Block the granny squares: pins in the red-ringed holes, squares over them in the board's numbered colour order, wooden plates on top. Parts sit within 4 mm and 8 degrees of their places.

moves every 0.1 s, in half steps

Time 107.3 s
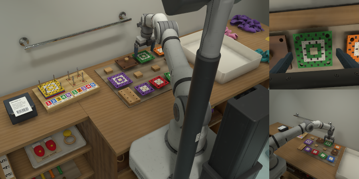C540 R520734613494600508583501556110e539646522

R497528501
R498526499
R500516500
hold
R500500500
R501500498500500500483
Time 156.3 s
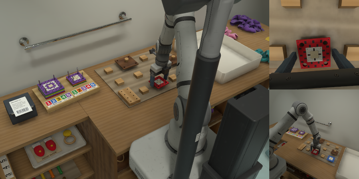C540 R539739550497600504578500563090e548601498

R502500501
hold
hold
hold
hold
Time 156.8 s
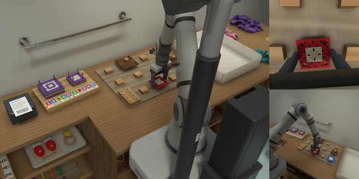C540 R539739550497600504578500563079e548601498

hold
hold
R500482500
R498462499
R497434498
R488416500
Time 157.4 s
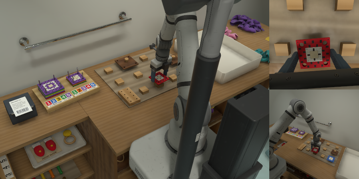C540 R539729550497600504578500563079e548597494

R462416500
R433434499
R405462498
R393486498
R391498499499502502500
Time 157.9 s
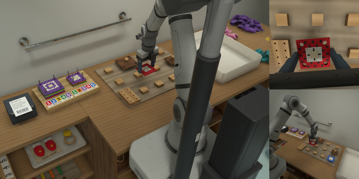C540 R518717550497600503578500563079e540592486

R390500500
R391500499
R389500498
R389500498
R390500500
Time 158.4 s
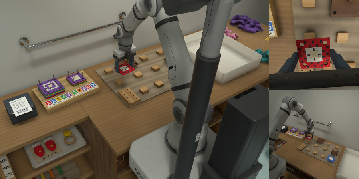C540 R489717550497600503578500562079e526597487

R391500499
R391498499500502500500
R391498499
R391500499
R391500499
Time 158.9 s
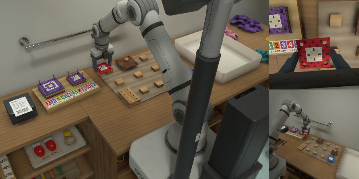C540 R464717550498600503579500561079e511605487

R391500499
R391500499
R391500499
R395502499
R405506498
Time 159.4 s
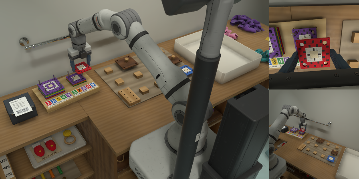C540 R433718550498600503579500561079e496620488

R436518498502502501500
R468526499
R490520501
hold
hold
hold
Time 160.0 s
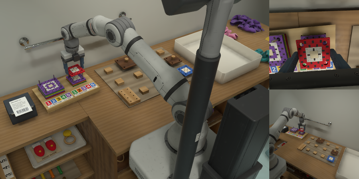C540 R426722550497600504580500561079e491628489

hold
R503510499
R503520499
R503530499
R500534500
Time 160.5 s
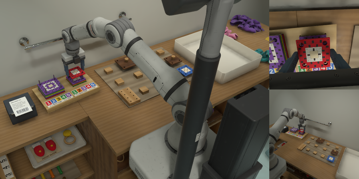C540 R427726550497600504580500561079e490630489

R500536500
R500534500
R500528500
R500520500
R500508500
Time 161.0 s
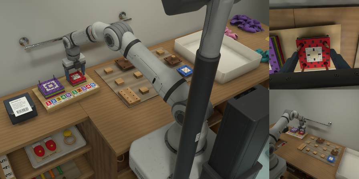C540 R427734550497600504580500561079e489634491

hold
hold
hold
R500500500500500500511
hold
hold
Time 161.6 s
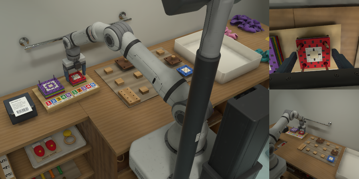C540 R427734550497600504580500561090e489634491

hold
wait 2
R501480498
R503458499
R512428503
R529418506
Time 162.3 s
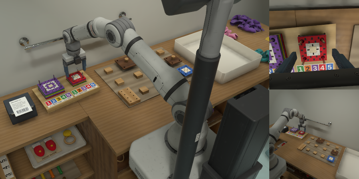C540 R428724551497600504580500561090e491629490

R564438514
R597472517
R615496523
R616500522
R616500522
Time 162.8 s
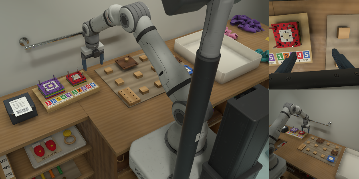C540 R454718555497600504580500561090e504614490

R616500522
R615500523
R615500523
R616500522
R617500523
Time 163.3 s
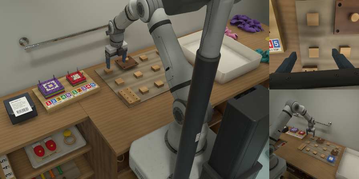C540 R484718561497600504580500561090e520605492

R616500522500502500500
R615500523
R615500523
R615500523
R616500522
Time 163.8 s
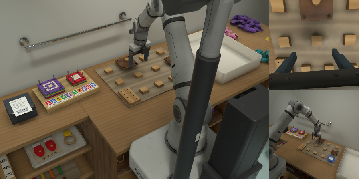C540 R514718566496600504580501560090e535601495

R616502522
R615500523
R615500523
R616500522
R616500522
